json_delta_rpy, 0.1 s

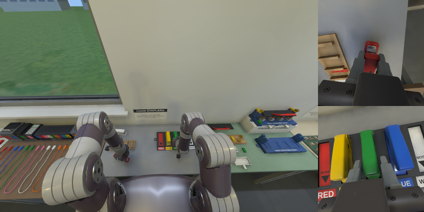R 457 -166 59, 66 -1 -75, 0 -100 2, 40. L 315 236 87, 0 1 -100, -95 31 0, 28. Base. Camera 24 -2 892, 71 -2 -70, -3 -100 0

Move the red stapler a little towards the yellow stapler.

{"right": {"position": {"x": -3.8, "y": -0.3, "z": 12.8}}, "left": {"position": {"x": 5.8, "y": -13.8, "z": -8.4}, "rotation": {"roll": -0.1, "pitch": -0.3, "yaw": 4.2}, "grip": 0.19}}
